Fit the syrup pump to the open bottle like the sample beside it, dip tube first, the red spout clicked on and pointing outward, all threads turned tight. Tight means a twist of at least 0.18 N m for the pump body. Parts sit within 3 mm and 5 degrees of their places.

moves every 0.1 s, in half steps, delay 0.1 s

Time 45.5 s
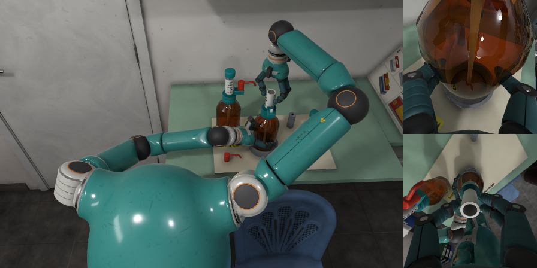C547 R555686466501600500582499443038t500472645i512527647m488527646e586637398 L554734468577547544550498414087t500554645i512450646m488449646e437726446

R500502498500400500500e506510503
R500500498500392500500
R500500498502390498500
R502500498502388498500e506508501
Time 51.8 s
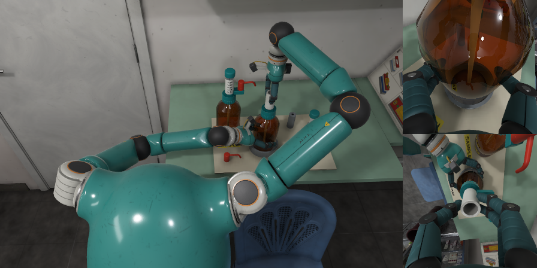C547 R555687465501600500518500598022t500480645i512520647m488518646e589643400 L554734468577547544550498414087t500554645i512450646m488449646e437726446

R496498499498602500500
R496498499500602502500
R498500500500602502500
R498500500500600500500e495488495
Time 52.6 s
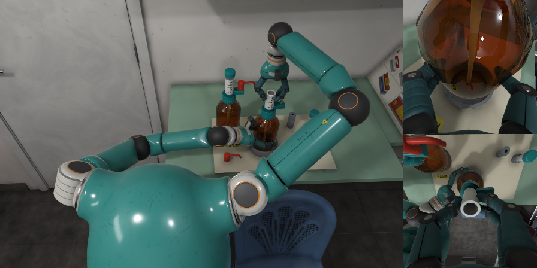C547 R555687465501600500600499501022t500480645i512520647m488518646e587639398 L554734468577547543550498413087t500554645i512450646m488449646e437726446

R498498500500538500500
R498500500500536500500m500484494
R500500500500522500500
hold
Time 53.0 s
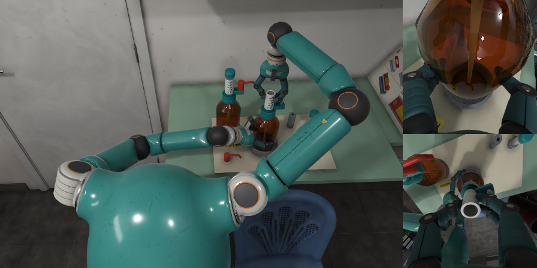C547 R554687466501600500597499475022t500480645i512518646m488520646e587639398 L554734467577546543549498413087t500554645i512450646m488449646e437726446

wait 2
Rt500510496i500493497m500491497 Lt500480500i500515499m500516500
Rt500501500i500499500m500499500 Lt500501500i500500501m500500501
Rt500498500i500501500m500501500 Lt500501500i500499500m500499500
Rt500497500i500503500m500502500 Lt500502500i500498500m500498500
Rt500497500i500504500m500503500 Lt500502500i500497500m500497500
Rt500492500i500510500m500508500 Lt500506500i500492500m500492500
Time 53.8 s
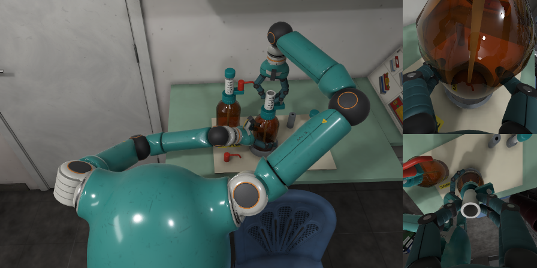C547 R555687466501600500597499474027t500477645i512520647m488522647e587639399 L554735468577547543550498413092t500557645i512448647m488447647e437726446

Rt500488500i500517499m500512500 Lt500507500m500493500
Lt500504501m500496500
Ri500507500 Lt500500501
Rm500503500 Lt500498500
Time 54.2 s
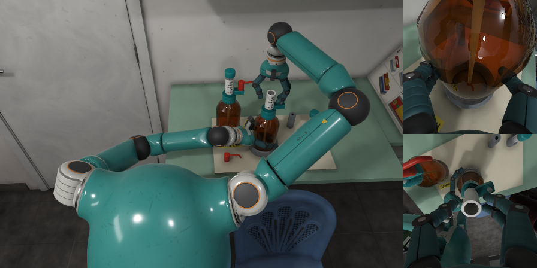C547 R555687465501600500596499474050t500467645i512534646m488532647e587639398 L554735468577547544550498414106t500563645i512441647m488440647e437726446

R500488500t500499500 L493494495
R500464500i500499500e488484500 L481488489
R504440503e482476501 L468480483
R512420504500496500500 L453472475500502500500
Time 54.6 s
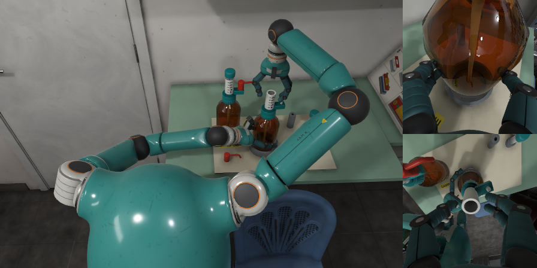C547 R555683466501600500596499473054t500465645i512536647m488535647e586637398 L553733467577546544550498414104t500561645i512441647m488440647e436727446

R535434509500494500500 L442470470500504502500
R570478516498492500500 L433476470499506504500
R596510522504490501500 L431488472497512508500
R606520523516490500500 L431502476496518514500
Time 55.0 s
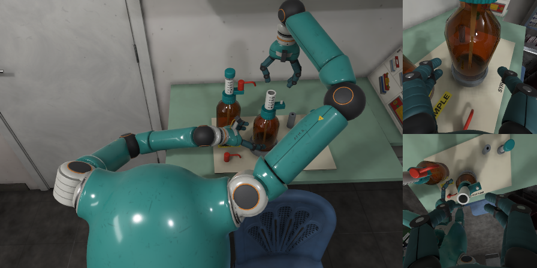C547 R563671468501600500597499477054t500464645i512535646m488535647e584635399 L540727460578547542548499412104t500561645i512441647m488440647e427727449

R602526518526492500500e540530457 L430512480496520518500
R599536516533492499500 L432516482494522517500
R591546515539492497500 L433520485494522517500
R587558514541492498500 L435522485494522517500
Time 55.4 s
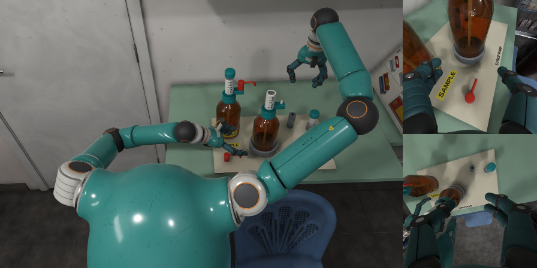C547 R585677473500599517599503485054t500464645i512535646m488535647e592643392 L525729455577557529535500406104t500561645i512441647m488440647e412723453

R575570513539492497500 L441520486494522515500
R563584509539492495500 L447518487496520514500
R550594507539492495500 L457514490496514512500
R536600505539494495500 L469510492497510510500
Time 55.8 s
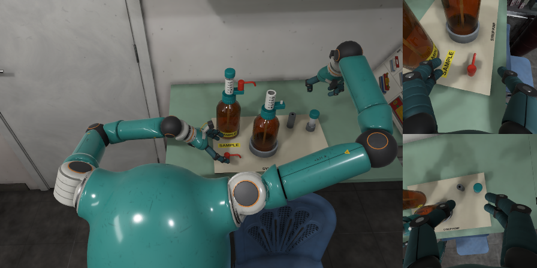C547 R602692476499589545600504493054t500464645i512535646m488535647e602656376 L511734451573567514519500402104t500561645i512441647m488440647e399719455

R522602501541494496500 L482506496497506506500
R510600499541494494500
R502584498537494495500
R500560498529494496500
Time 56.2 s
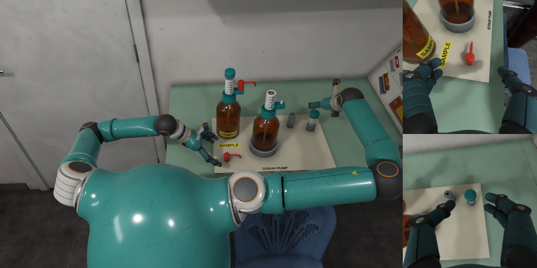C547 R607714477499572569600502500054t500464645i512535646m488535647e605666362 L507736450571570510514499401104t500561645i512441647m488440647e395717455

R500536498519498497500
R498514500508500499500
hold
hold
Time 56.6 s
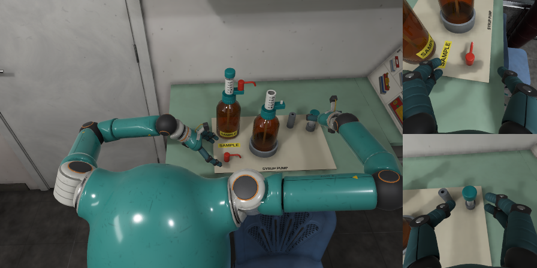C547 R607723477498561579600500502054t500464645i512535646m488535647e605668358 L507736450571570510515499401104t500561645i512441647m488440647e395717455

hold
R500510514 L504504501t500492500i500508500m500508500
R500522528 L508508501t500488500i500512500m500512500
R499532536500500500500 L512514504t500489500i500512500m500512500
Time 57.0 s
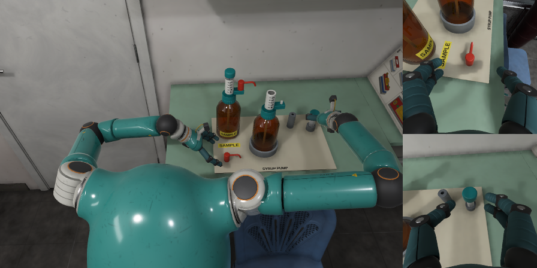C547 R607724479498561579600500503054t500464645i512535646m488535647e605668359 L508736450571570510515499401096t500557645i512444647m488444647e396717455

R499532538 L514516504t500493500i500512500m500512500
R500524532 L516516502t500496500i500512500m500512500
R501518524 L518514502t500496500i500512500m500512500
R500510514 L516516502t500493500i500512500m500512500
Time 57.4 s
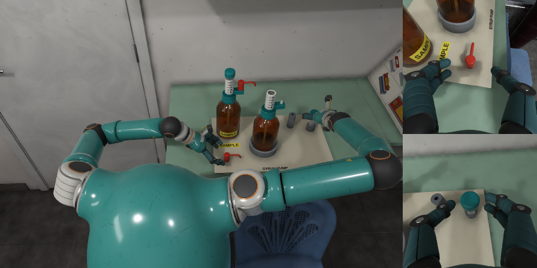C547 R606730486498561579600500503054t500464645i512535646m488535647e605665370 L511739451571570509515499401072t500548645i512459647m488459647e398719454

L516516500t500491500i500511500m500511500
L516514500t500491500i500505500m500505500
L514512502t500488500i500504500m500505500
L512512502t500498500i500503500
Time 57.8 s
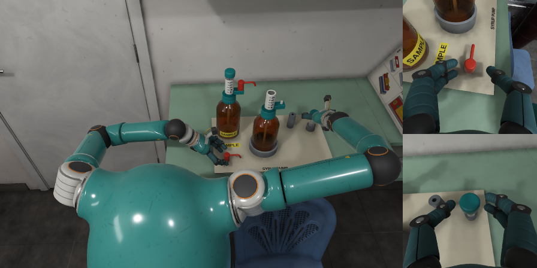C547 R606731487498561579600500503054t500464645i512535646m488535647e605664373 L514743451571570510515499401052t500538645i512470647m488469647e401721454

L510512501t500489498i500512498m500512498
L508510501t500495500i500501500m500501500
L506506501
hold
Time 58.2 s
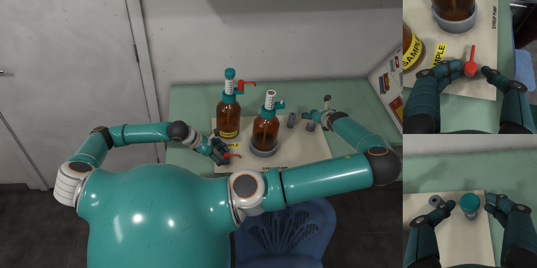C547 R606731487498561579600500503054t500464645i512535646m488535647e605664373 L516745451571570510515499401037t500529645i512476646m488475646e403722453

hold
L500500500
hold
Rt500504500i500496500m500496500 Lt500496500i500504500m500505500
Rt500505500i500495500m500495500 Lt500495500i500505500
Ri500495500m500495500 Lt500495500i500505500m500505500
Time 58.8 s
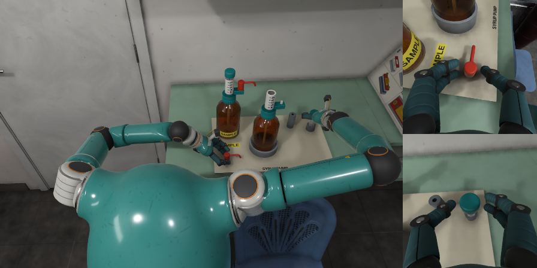C547 R606731487498561579600500503048t500467645i512533647m488532647e605664373 L517745452571570510515499401034t500526645i512475647m488475647e403722453

Rt500505500i500495500m500495500 Lt500495500i500505500m500505500
Rt500504500i500495500m500495500 Lt500495500i500505500m500505500
Rt500504500i500495500m500495500 Lt500495500i500505500m500505500
Rt500504500i500495500m500495500 Lt500495500i500505500m500505500
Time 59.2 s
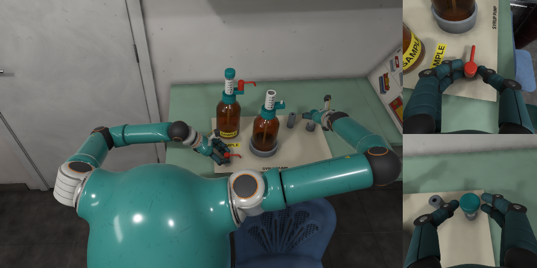C547 R606731487498561579600500503039t500472645i512528647m488527647e605664373 L517745452571570510515499401024t500521645i512480647m488480647e403722453

Rt500504500i500495500m500495500 Lt500495500i500505500m500505500
Rt500501500i500495500m500498500 Lt500498500i500505500m500501500
Rt500499500i500495500m500500499 Lt500501500i500502500
Rt500504499i500498499m500497499 Lt500494498i500504498m500506498
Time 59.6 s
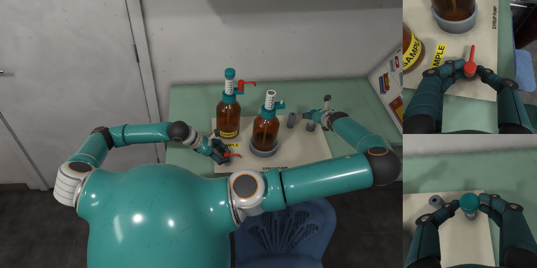C547 R606731487498561579600500503034t500473646i512523647m488525647e605664373 L517745451571570510515499401018t500519646i512484647m488483647e403722453

Rt500511497i500495498m500492498 Lt500487495i500507496m500510496
Rt500517495i500491497m500488497 Lt500483493i500510495m500513495
Ri500490497
R500496500t500515495i500489497m500488497 L500498500i500510497
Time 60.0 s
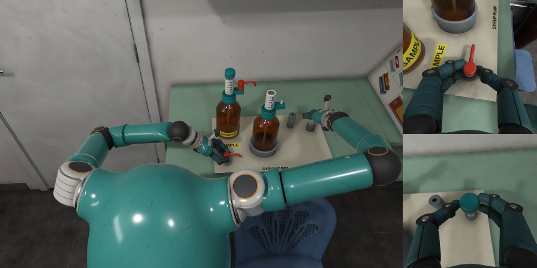C547 R606731487498561579600500503031t500475645i512523646m488524646e605664373 L517745451571570510515499401015t500517645i512485646m488484646e403722453

R500482500 L500478502t500486494
R500464500 L502454502
R500450500 L506434503
R500444500 L510422501
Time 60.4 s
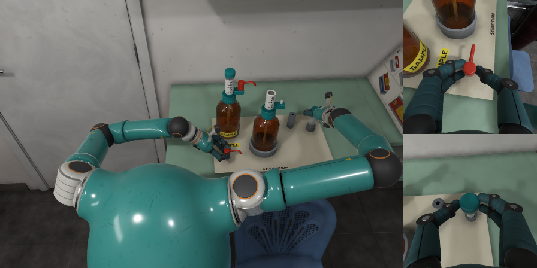C547 R606726487498561579600500502031t500475645i512523646m488523646e605664371 L517738452571570510515499401015t500517645i512485646m488484646e404719455

R500436500 L516410504500498500500
R498432498500498500500 L523400507
R495426491500496500500 L525396508500498500500
R492420485500496500500 L525398508500498500500e543436512
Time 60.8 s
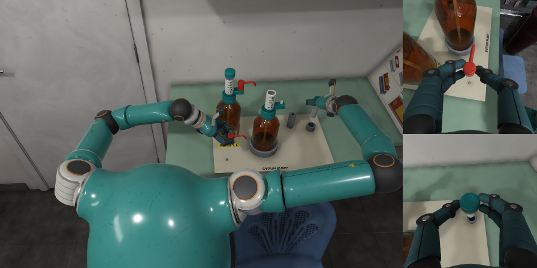C547 R606712487497561579600500503031t500475645i512523646m488523646e605664367 L521717453571570510516499401015t500517645i512485646m488484646e411707459

R489418478500494500500 L525398508500498500500e543436508
R487418476500492500500 L525398510500498500500
R487418476500492500500 L527398510500496500500
R489418476500492500500 L531400510
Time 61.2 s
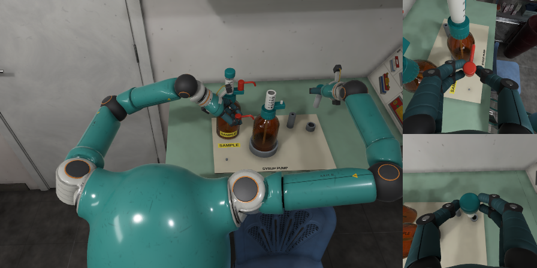C547 R604693482494561579600500508031t500475645i512523646m488523646e605665362 L526695454570570511517498402015t500517645i512485646m488484646e420692461

R489420476500492500500 L542406514500498498500
R487418476500492500500 L556412518500498498500
R487418476500492500500 L571430524
R487420478500492500500 L583448528
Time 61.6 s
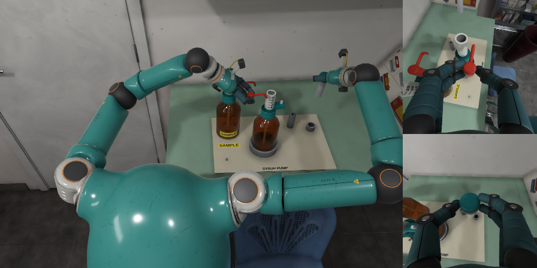C547 R601673477489561579599499515031t500475645i512523646m488523646e605665361 L539673458571570512518498402015t500517645i512485646m488484646e435673457

R489426478500494502500 L594470533
R491436481500494502500 L598488534502498498500
R494452487500494500500 L588508533
R495468491 L571524528
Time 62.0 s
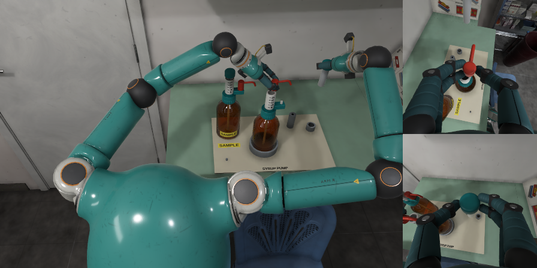C547 R599660473485561578598500519031t500475645i512523646m488523646e604663362 L557669464571570512519497402015t500517645i512485646m488484646e449666450

R497484495 L540540518
L511548508
L497544504
L496536501
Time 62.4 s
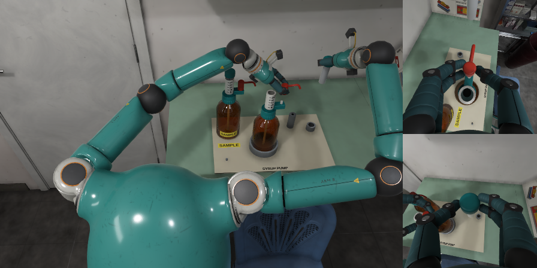C547 R598657472485561578598500519031t500475645i512523646m488523646e604662363 L564677467571570512519498402015t500517645i512485646m488484646e457668445

L498522500
hold
hold
hold
L502504498499494504500
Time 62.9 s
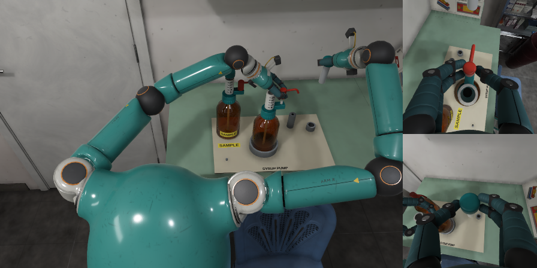C547 R598657472485561578598500519031t500475645i512523646m488523646e604662363 L564681467571569513519498402015t500517645i512485646m488484646e456671447

L503510496501490508500
L503514494
L502516498500496502500
L500518500
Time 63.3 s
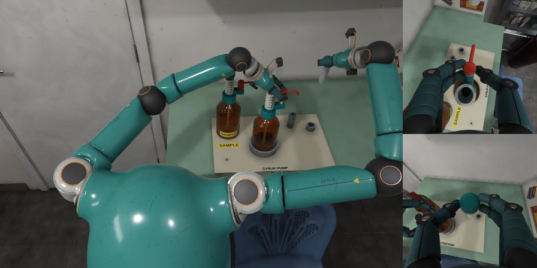C547 R598657472485561578598500519031t500475645i512523646m488523646e604662363 L564683467568572516524499403015t500517645i512485646m488484646e457670446

L500518500
hold
hold
L500500500
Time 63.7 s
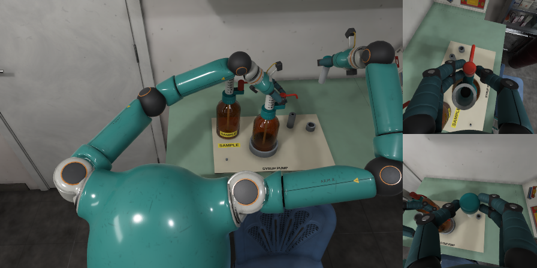C547 R598657472485561578598500519031t500475645i512523646m488523646e604662363 L564686467567572516525499403015t500517645i512485646m488484646e457672446

hold
Rm500487496 Lt500483493i500513495m500514495
L500504500t500474487i500520491m500522491
L502510500t500471484i500522489m500524489e506514499
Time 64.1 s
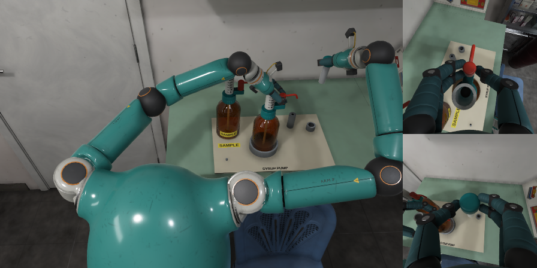C547 R598657472485561578598500519031t500475645i512523646m488523646e604662363 L564686467567572516525499403015t500517645i512485646m488484646e457672446

L502516500i500523489e502516500
L500522500e495514505
L500526500500500502500e497514504
R502500502 L500532502
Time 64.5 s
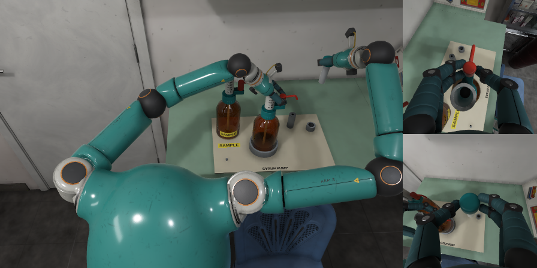C547 R598657472485561578598500519031t500475645i512523646m488523646e604662363 L564688467568571517525499403013t500516644i512486646m488485646e456674447

L502532502
L502534502
L502502502500500500500
hold
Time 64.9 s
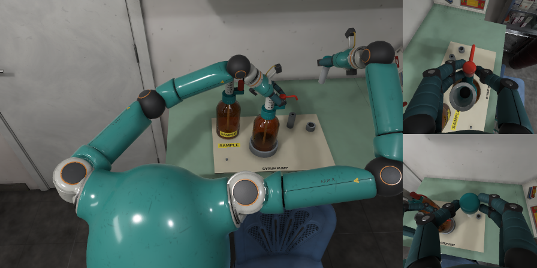C547 R598657472485561578598500519031t500475645i512523646m488523646e604662363 L564688466568571517525500403013t500515644i512486646m488484646e456675447

hold
hold
hold
hold
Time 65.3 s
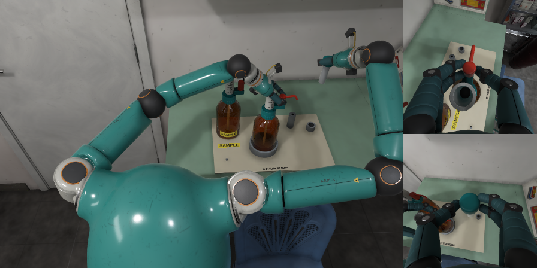C547 R598657472485561578598500519031t500475645i512523646m488523646e604662363 L564688467568571517525500403013t500515644i512486646m488484646e456675447

L502502502498500502500
L500498500497500504500
L500496500
L500494502
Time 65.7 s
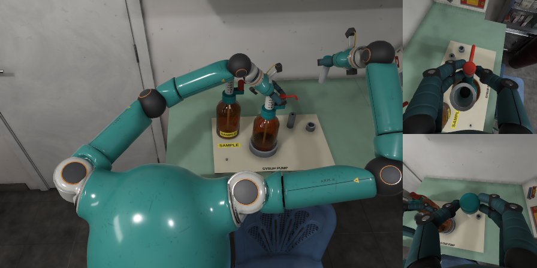C547 R598657472485561578598500519031t500475645i512523646m488523646e604662363 L564688466567572516525499403013t500515644i512486646m488484646e457674446

hold
hold
L500496498
hold
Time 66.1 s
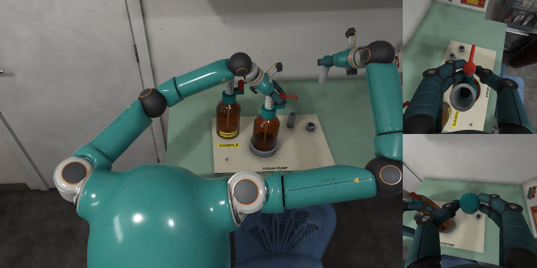C547 R598657472485561578598500519031t500475645i512523646m488523646e604662363 L564687467567573516525499403013t500515644i512486646m488484646e457673446

Lt500478490i500517493m500519493
L500500500t500492497i500506498m500507498
L500504500t500501500i500499500m500499500
Lt500502500i500498500m500498500
L498504500500500502500t500502500i500497500m500497500
Lt500503500i500496500m500496500
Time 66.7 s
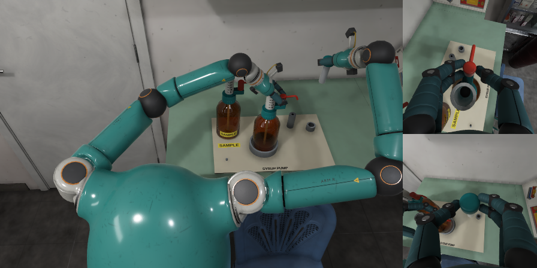C547 R598657472485561578598500519031t500475645i512523646m488523646e604662363 L565687466567572516525499403018t500518645i512484647m488482647e457674446

R496500499 L498498500t500512500i500487500m500490500
R478500497 L500478502i500489500m500491500
R459500492 L498452502t500507500m500493500
R441498488 L490428497
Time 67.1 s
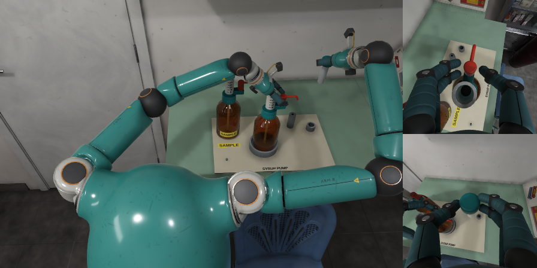C547 R595657472485561578598500519031t500475645i512523646m488523646e604662362 L564684467567573516525499403039t500529645i512473647m488473647e458670445

R427498486 L477416493500500498500
R423500487 L448436483501498496500
R423500489 L419464472501498494500
R421500489 L403484468501498494500e412526554
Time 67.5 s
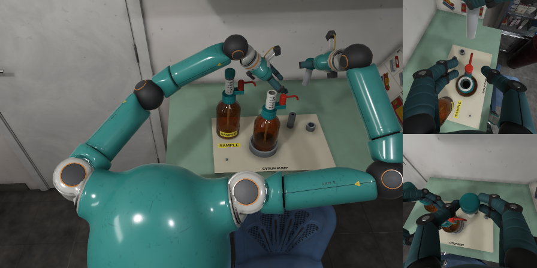C547 R580657469485561578598500519031t500475645i512523646m488523646e604662362 L556669463568571517525499403041t500530645i512471647m488471647e448665450

R421500487 L400490466499500494500
R423498485 L398492465499500492500
R427500488 L398492465501498494500
R441500490500498502500 L402492466501498494500
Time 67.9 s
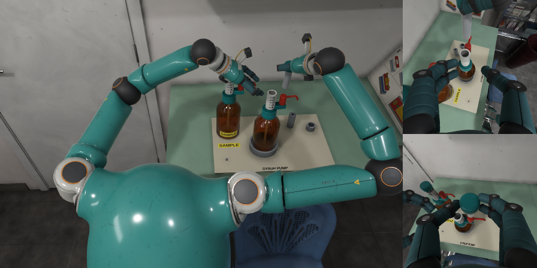C547 R565657466485561578598500519031t500475645i512523646m488523646e604660363 L537667457572567519526499403042t500530645i512471647m488471647e434669457

R459500492 L410492467499500494500
R478500497 L431496476
L454498483500500498500
L477500491
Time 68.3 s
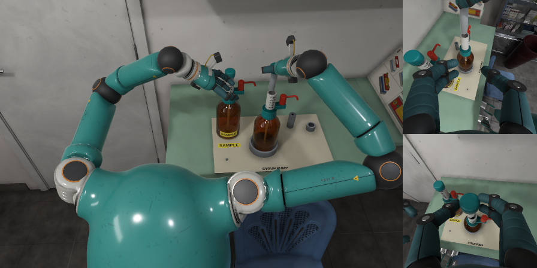C547 R555657464484560578598500520031t500475645i512523646m488523646e603658366 L518665451574564520527498404042t500530645i512471647m488471647e418672461

L492500497
hold
hold
R504506501498500498500
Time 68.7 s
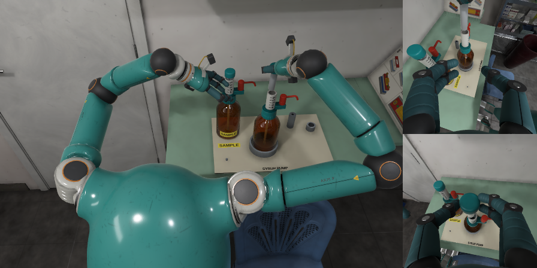C547 R555657464484561578598500520031t500475645i512523646m488523646e603658366 L515665449575563520527499404042t500530645i512471647m488471647e415672461

R506512503
R504514503498500500500
R502514500
R500514500
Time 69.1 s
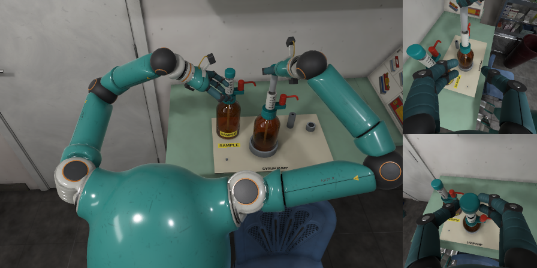C547 R556659465484562577598500520031t500475645i512523646m488523646e603658366 L515665449575563520527499404042t500530645i512471647m488471647e415672461

R500512500
R500508500
hold
hold
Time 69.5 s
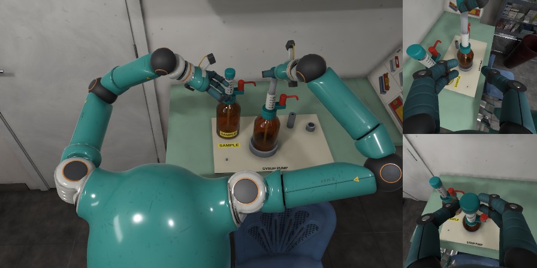C547 R556661465484562577598500520031t500475645i512523646m488523646e603659365 L515665449575563520527499404042t500530645i512471647m488471647e415672461

hold
R500518500
R500536500
R500548500
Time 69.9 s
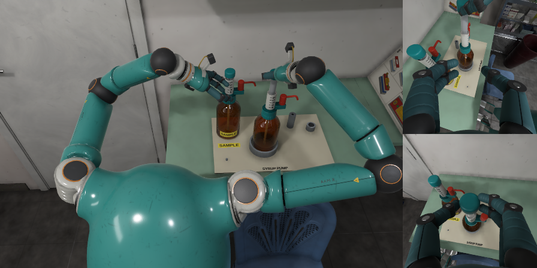C547 R556666465484562577598500520031t500475645i512523646m488523646e604660363 L515665449575563520527499404042t500530645i512471647m488471647e415672461

R500550500
R500542500
R500530498e503514492
R500522500
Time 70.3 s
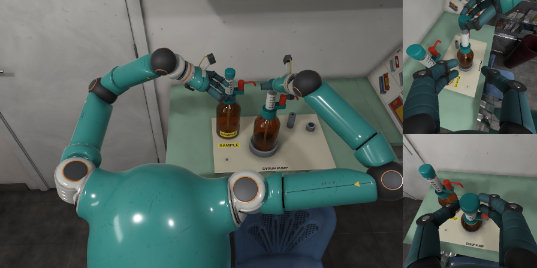C547 R556674464484562577598500520031t500475645i512523646m488523646e604662360 L515665449575563520527499404042t500530645i512471647m488471647e415672461

R500516500
R500510500
hold
hold
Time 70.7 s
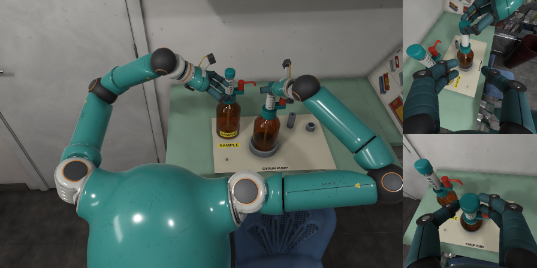C547 R555677464484562577598500520031t500475645i512523646m488523646e604664359 L515665449575563520527499404042t500530645i512471647m488471647e415672461

Rt500511497i500492498m500490497
Rt500504499i500497499m500496499
Rt500499500i500501500m500501500
Rt500498500i500502500m500502500
Rt500497500i500503500m500503500
Rt500496500i500504500m500504500
Rt500491500i500510500m500509500
Rt500493500
